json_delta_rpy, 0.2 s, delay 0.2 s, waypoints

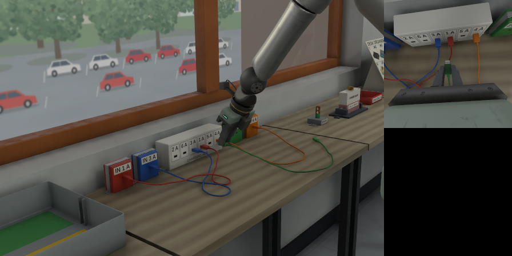R 613 172 835, 50 -2 -87, -4 -100 0, 17. Base. Camera -221 1237 1255, 65 -71 -27, -75 -66 -4

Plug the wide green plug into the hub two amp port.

{"arm": {"position": {"x": 38.6, "y": 88.0, "z": -5.0}, "rotation": {"roll": 0.2, "pitch": -0.2, "yaw": 1.8}, "grip": 0.00}, "base": {"forward": 0.0, "left": -0.2, "turn_left": 0.0}}
